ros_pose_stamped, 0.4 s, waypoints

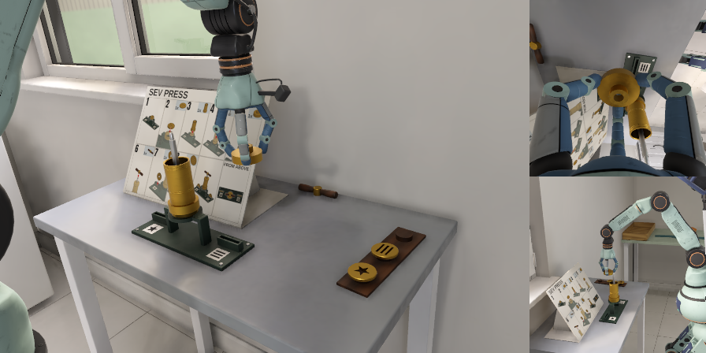R 490 -21 198, 1 -1 -100, -85 52 -2, 53, tips 0 -34 146, 31 18 146, -29 17 146. Base. Camera -165 -443 470, 79 47 -39, 48 -88 -8
pose: {position: {x: 0.4898, y: -0.0210, z: 0.1976}, orientation: {x: -0.490, y: 0.872, z: -0.008, w: 0.003}}
gripper: {position: 0.0526}
thumb: {thumb_x: 0.0000, thumb_y: -0.0335, thumb_z: 0.1464}
index: {index_x: 0.0310, index_y: 0.0181, index_z: 0.1462}
middle: {middle_x: -0.0290, middle_y: 0.0170, middle_z: 0.1461}
base: {forward: 0.0000, left: 0.0000, turn_left: 0.000}

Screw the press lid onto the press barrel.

pose: {position: {x: 0.4497, y: 0.0806, z: 0.2788}, orientation: {x: -0.658, y: 0.753, z: -0.001, w: 0.000}}
gripper: {position: 0.0379}
thumb: {thumb_x: 0.0000, thumb_y: -0.0112, thumb_z: 0.1382}
index: {index_x: 0.0037, index_y: 0.0016, index_z: 0.1338}
middle: {middle_x: -0.0020, middle_y: 0.0013, middle_z: 0.1333}
